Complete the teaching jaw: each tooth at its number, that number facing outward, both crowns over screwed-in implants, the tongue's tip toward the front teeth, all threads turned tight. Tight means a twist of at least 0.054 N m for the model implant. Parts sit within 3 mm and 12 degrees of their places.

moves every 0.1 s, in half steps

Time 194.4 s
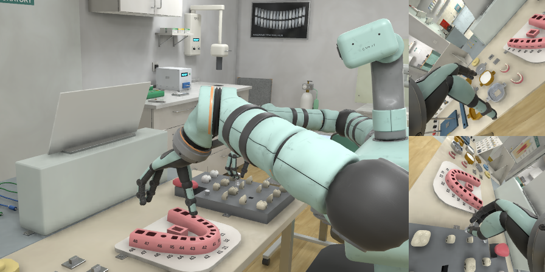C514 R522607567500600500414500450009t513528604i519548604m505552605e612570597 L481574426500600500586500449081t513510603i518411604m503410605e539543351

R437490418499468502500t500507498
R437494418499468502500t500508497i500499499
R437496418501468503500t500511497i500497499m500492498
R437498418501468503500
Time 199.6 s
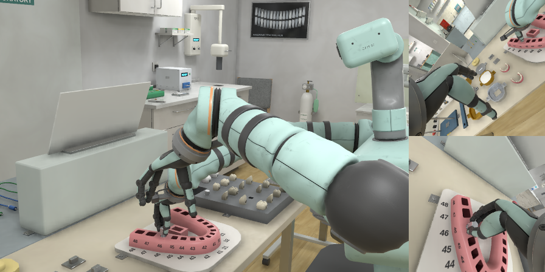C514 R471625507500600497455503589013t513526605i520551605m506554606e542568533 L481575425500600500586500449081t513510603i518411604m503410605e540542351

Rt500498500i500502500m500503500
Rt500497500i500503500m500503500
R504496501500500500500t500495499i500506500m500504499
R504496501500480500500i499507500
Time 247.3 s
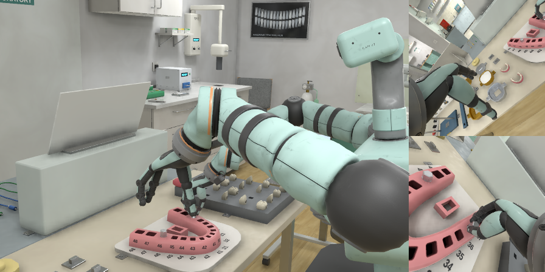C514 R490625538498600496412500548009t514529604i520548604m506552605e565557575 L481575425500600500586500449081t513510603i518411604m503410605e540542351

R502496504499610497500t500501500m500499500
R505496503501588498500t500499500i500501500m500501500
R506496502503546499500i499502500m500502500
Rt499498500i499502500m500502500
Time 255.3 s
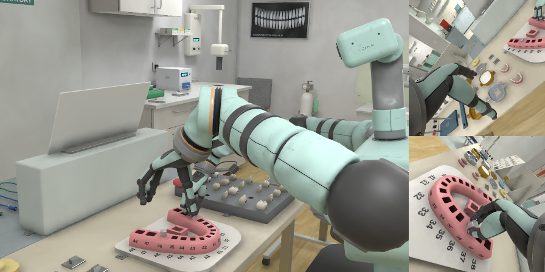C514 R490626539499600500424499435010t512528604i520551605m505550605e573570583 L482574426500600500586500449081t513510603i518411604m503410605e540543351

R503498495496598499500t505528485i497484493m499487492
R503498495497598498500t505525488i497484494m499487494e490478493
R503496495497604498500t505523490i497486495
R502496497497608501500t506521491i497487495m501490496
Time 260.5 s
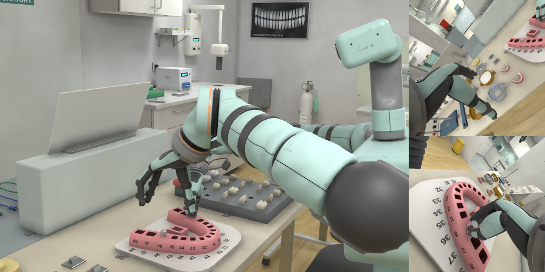C514 R489626538498600498459497409014t513525605i520552605m505551605e569577579 L481575425500600500586500449081t513510603i518411604m503410605e540543351

R506498502499606497500t504532485i498485494m499485492
R506496499498604499500t506533483i497483493m499485492
R505496496496598499500t505530484
R504496493496594499500t506527486m501487494e492472495
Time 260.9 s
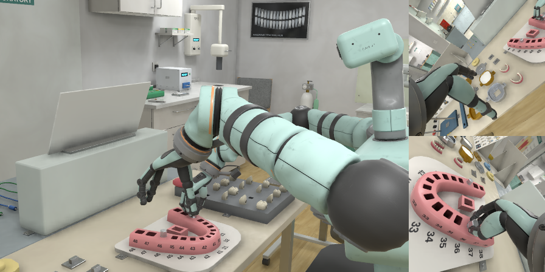C514 R490626539499600499407498464007t511530603i521551605m504548604e574564583 L481574426500600500586500449081t513510603i518411604m503410605e540543351

R504496493497600498500t505523490i497487496m500490496e479502484
R503496492497606498500t505517494i498490497m500492497
R503496492498608499500t503512495i498494498m498494497
R500496493498610499500t503508498i499496499m500496499
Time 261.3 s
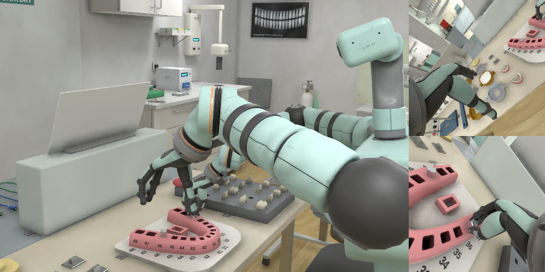C514 R490626539498600497409500541008t511529604i520551605m506548605e567563578 L482574426500600500586500449081t513510603i518411604m503410605e540542351

R499496494499610497500t501503499i500498499m500499499e428472424
R499496494499594497500t501500500i501500500m501500500
R499496494502518501500t501500500i500501500m501502500
R499496497503436502500t501499500i500502500m500502500
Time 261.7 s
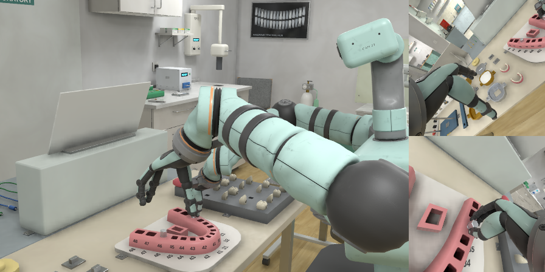C514 R490626538498600497442501582011t510527604i521551605m506550605e558559568 L481575425500600500586500449081t513510603i518411604m503410605e540543351

R501498498503398502500t501498500i500503500m500502500
R503498499502390504500t501495500i500506500m500505500
R503498499501388503500t502494500m500507500
R503498499501390503500m500507500
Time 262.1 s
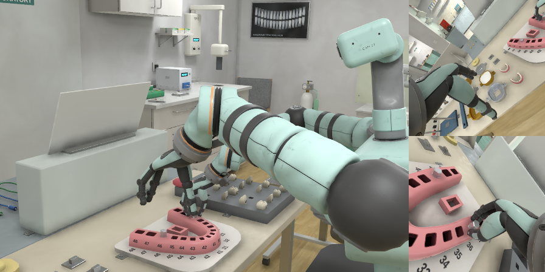C514 R490627538499600498401500515020t511523604i521556605m506556605e571565581 L481574426500600500586500449081t513510603i518411604m503410605e540543351

R501496503502396504500t502498500m500504500
R499496504502402504500t501501500i500499500m500500501
R498496503501402503500t501505500i500495500m500496500
R499496502501396503500t500504500
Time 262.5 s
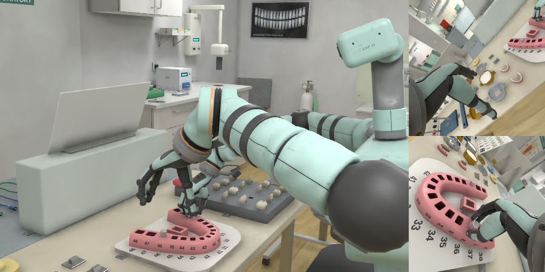C514 R490626538499600499418499442023t512522604i520557605m506558605e574570583 L481574425500600500586500449081t513510603i518411604m503410605e540543351

R502496501498390503500t500504501i500495500m500495500
R503496499499392502500i499497500m500495500
R502496497499456502500t500503500
R502498497500544500500t501507498i499496499m499497499
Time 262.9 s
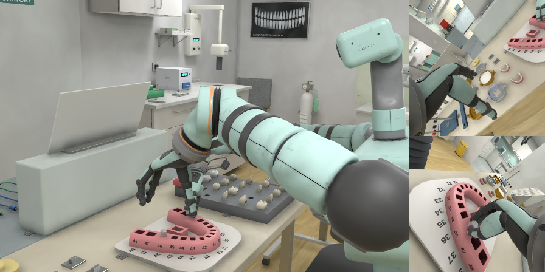C514 R490626538498600498468497405015t513525605i520552605m506552605e567578577 L481575426500600500586500449081t513510603i518411604m503410605e540543351

R504498501499594497500t502521492i498490497m499492496
R506498502498608499500t504530486i498485494m499488493
R503498499498604499500t505526488m499490495
R502496497497598498500t505523490i498485494m500490496
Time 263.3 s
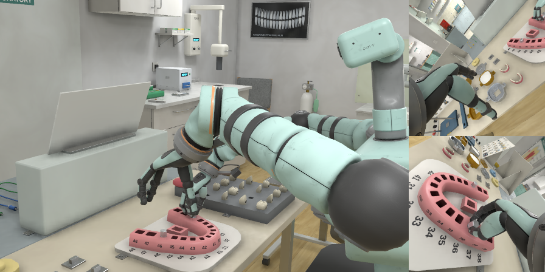C514 R490627538499600499412498453008t510529603i521551605m505550604e574568584 L482574426500600500586500449081t513510603i518411604m503410605e540543351

R503496495497598498500t506522491m500491496
R502496497498604499500t507519492i497488495m500492497
R502496497498608499500t507515495i497491497m499494498
R502496497498610499500t507511497i497493498m499496499
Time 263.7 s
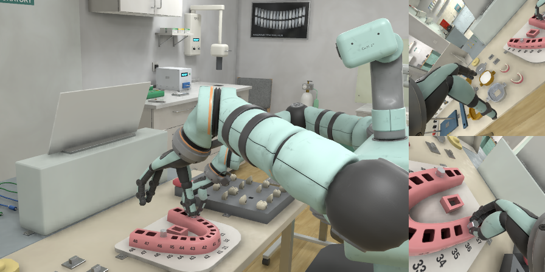C514 R490627538499600497404500529008t510529603i521550605m505550604e569563580 L481574426500600500586500449081t513510603i518411604m503410605e540543351

R501496498498610499500t504506499i499496499m500498500e431472431
R499496497499610497500t499501500i501498500m501500500
R499496497502590497500t499500499i501500499m501501500
R501496498503546499500t499499499i500501499m501502500
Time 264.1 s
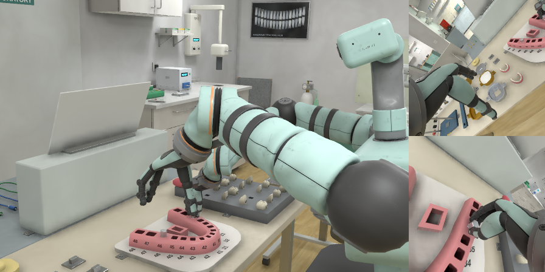C514 R490626538498600497452502588011t509528604i522551606m505551604e556557565 L481574425500600500586500449081t513510603i518411604m503410605e540543351

Rt500498499i500502499m500502499
R502496501t500498500i500503500m500503500
Rt502494500i500505500m500506500
R502496501501480498500t503495501i499505501m500506501
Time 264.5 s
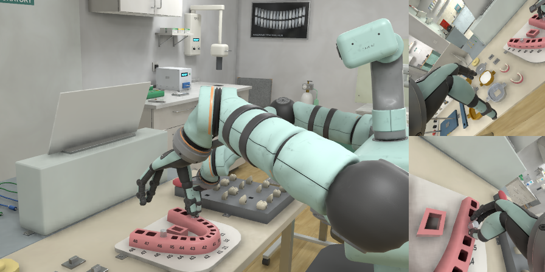C514 R490626538497600497456501590017t509525603i521554605m505554604e555557564 L481574426500600500586500449081t513510603i518411604m503410605e540543351

R503498499502436501500m500503501
R503498502501402503500t502498501
R505496503501392503500
R503496502502390504500
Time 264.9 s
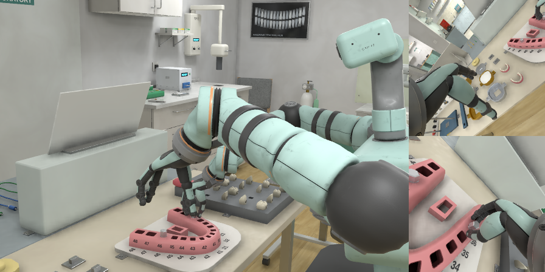C514 R490626538499600497412500547024t512521604i521558606m505558605e565562576 L481574425500600500586500449081t513510603i518411604m503410605e540543351

R503498499502390504500e553516544
R502498501501392503500
R501496503501398503500
R499494504499404504500t501504500i500495500m500497500e509538508
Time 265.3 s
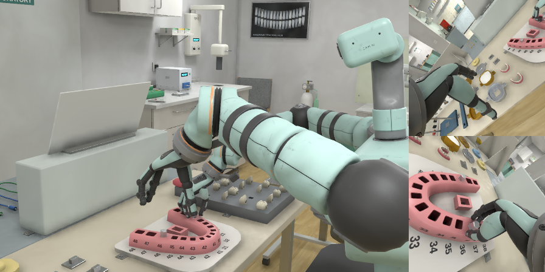C514 R490627538500600499405499468024t512521604i520558606m505557605e574564583 L481574425500600500586500449081t513510603i518411604m503410605e540542351

R501496503499402504500t501506500i500494500m500496500
R502498501501396503500i499494500m500496500
R500496500499392502500t500504500m500496500
R502496497499406502500t501510497i499494498m500496498
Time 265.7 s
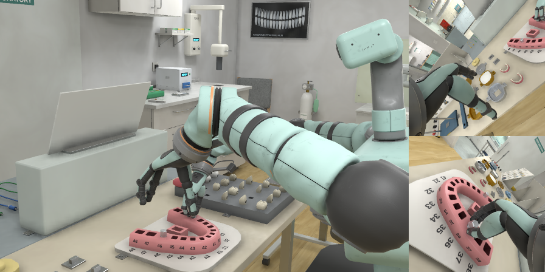C514 R490627538498600499454498411015t513526605i520553606m505553605e569576579 L481574426500600500586500449081t513510603i518411604m503410605e540543351

R502496497497482501500t502524490i498486495m499489495
R503498499498566499500t504533482i497482492m499486492
R504498501499602497500t504530484i497485493m499490495e545454541
R506498499497608498500t504528486i497485494m500490496
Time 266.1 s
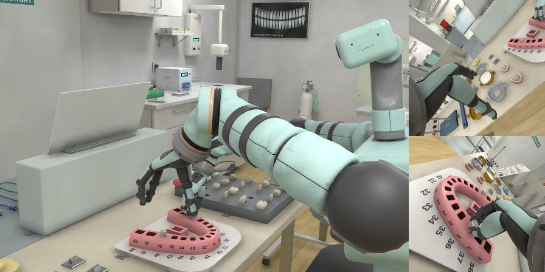C514 R490627539498600499432498426008t512529603i519550605m505549603e572573582 L482574426500600500586500449081t513510603i518411604m503410605e540543351

R505496496497600498500t504526488i498485494m500490496
R503498495497592498500t504523490i498486495m500491496
R503498495497596498500t504519493i498489496m500493497e486496488
R503496495497604498500t505513495i499492497m500496498
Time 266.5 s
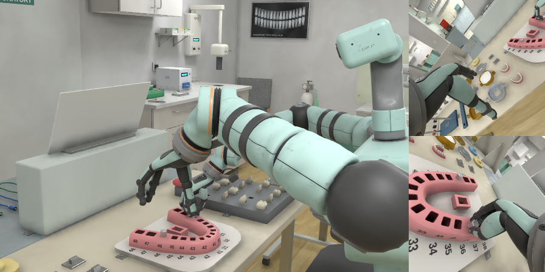C514 R490627538499600498400499492008t511529603i519550605m504549604e573564583 L481574426500600500586500449081t513510603i518411604m503410605e540543351

R501496496498610499500t504509497i500494498m501498499
R499496497498610499500t504506499i500495499m501499500
R499496497499610497500t501503500i499498500m500499500
R499496497499610497500t500501500i499500500m499500500e430472421
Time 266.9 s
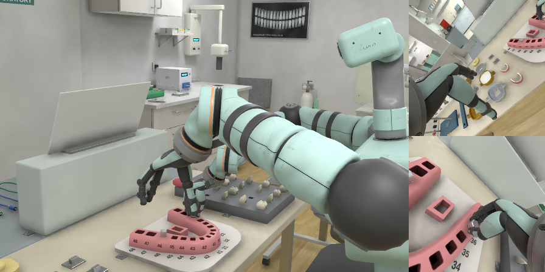C514 R490627538498600497427501568010t511528604i521551606m505550604e562562573 L482574426500600500586500449081t513510603i518411604m503410605e540542351

R499496497501554498500t500500499i499501500m499501500
R501496498504464501500t500499500i499502500m500502500
R502498501503408502500t501499500i500503500m500502500
R503498502501392503500t501498500i500504500m500503500
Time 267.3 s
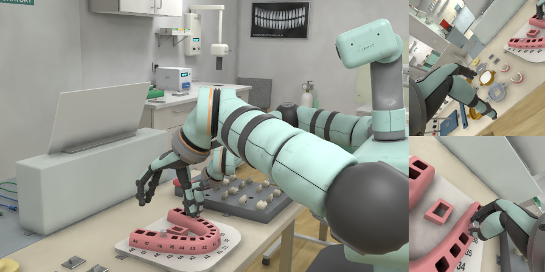C514 R490627538498600498421500561014t510526604i520553606m504552604e563562574 L481575425500600500586500449081t513510603i518411604m503410605e540543351

R503496502501390503500t502494500i500505500m500506500
R503496499502390504500m501507501e550512540
R502498501502394504500m501504501
R501498503501400503500t501499501m501500501
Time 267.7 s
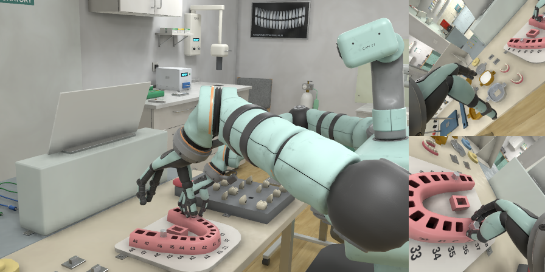C514 R490627538499600499401499483025t512521604i520557606m505559605e573565583 L481574425500600500586500449081t513510603i518411604m503410605e540542351

R499496504501402503500t501505500i500494499m500496500e505542503
R499496504501398503500i500494500m500495500
R502498501501392503500t500506500m500495500
R501496498499390502500t500502500i500499500
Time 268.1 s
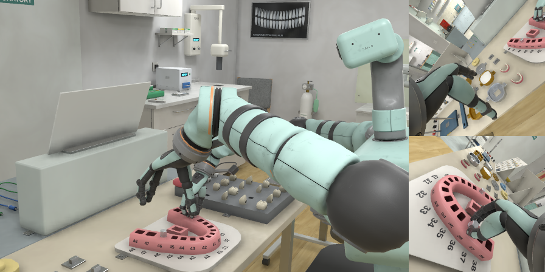C514 R490627538498600499442498419016t513525604i520553606m505554605e571576581 L481574426500600500586500449081t513510603i518411604m503410605e540543351

R502496497499424502500t501508497i500496498m500496498
R502498497497510501500t502523491i499489496m500490495
R503498499499580497500t505535481i498483492m499485491
R506496499499606497500t505536480i497483493m499486493
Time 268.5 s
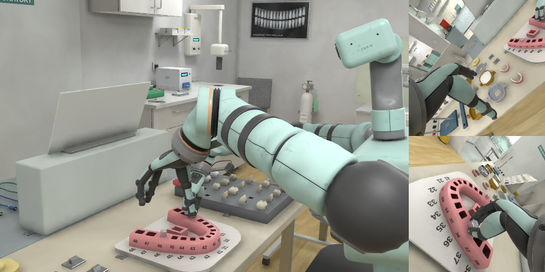C514 R490627538498600499444498417009t512528604i521550604m505549603e571577581 L481575426500600500586500449081t513510603i518411604m503410605e540543351

R506496499497608498500t506535480i496482492m499486493e525432524
R505496496496600499500t507533482
R504496493497596498500t508528485i497483493m500488494
R502496494497600498500t508523490i498487495m501491496
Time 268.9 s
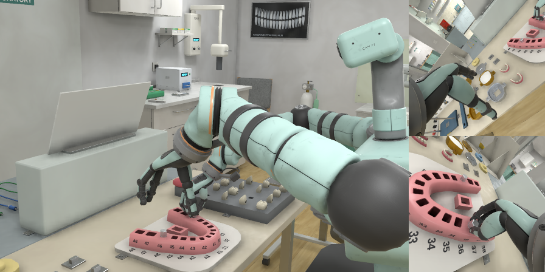C514 R490627539499600498402499480006t509531603i521550605m504549603e574564583 L481574426500600500586500449081t513510603i518411604m503410605e540543351

R501496496497608498500t508517493i497490496m501494497
R500496493498610499500t508511497i496494498m501498499
R500496493498610499500t506507498i498495498m500499499
R497494493499610497500t501503499i500497499m500499500e431474426
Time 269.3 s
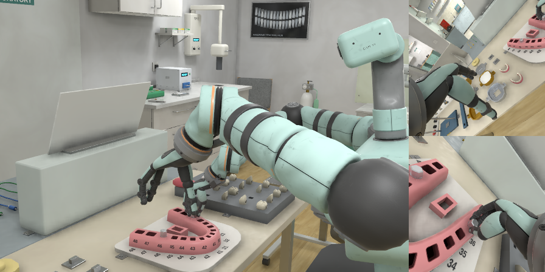C514 R491627539498600497419501558007t511530603i521551605m504548603e564562575 L482574426500600500586500449081t513510603i518411604m503410605e540543351

R496494495501604498500t498501500i501499500m500501500
R497494498503564499500t499500500i501500500m500501500
R498494499503522499500t500499500i501501500m500502500
Rt501498500i501502500m500502500
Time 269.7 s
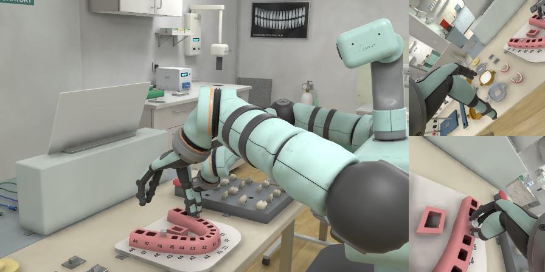C514 R490627538498600498456501590010t507528603i523551605m504550604e555558564 L481575425500600500586500449081t513510603i518411604m503410605e540543351

Rt502494500i500506500m500506500
R500496500500496500500t504493500i499505500m501508501
R500496500502460501500t505493500i498504500m501509501
R502498501501416503500t504497501i498502500m501504501
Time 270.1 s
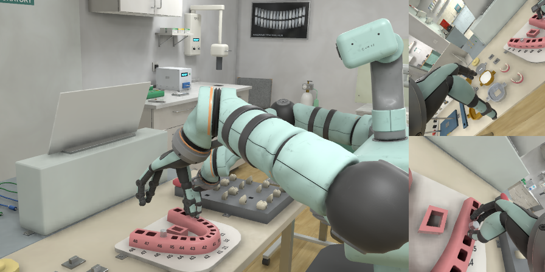C514 R490627538498600498445501584023t511522604i522556605m505557605e557559567 L481575425500600500586500449081t513510603i518411604m503410605e540543351

R506498502501394503500t502499501m501500501e561528571
R505496503502390504500i499501501
R503496502502390504500
R503498502501390503500i499500500
